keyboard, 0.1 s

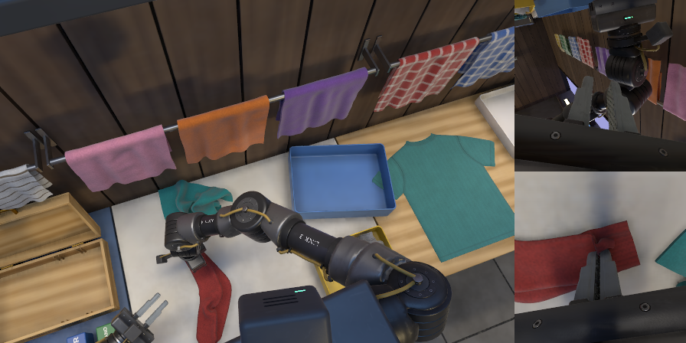R -197 1260 261, 0 100 0, -54 0 84, 3. L -259 1095 113, 67 -1 74, -69 -39 61, 19. Camera 1284, 0 91 42, 100 0 0

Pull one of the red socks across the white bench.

R> f1 l1 z16
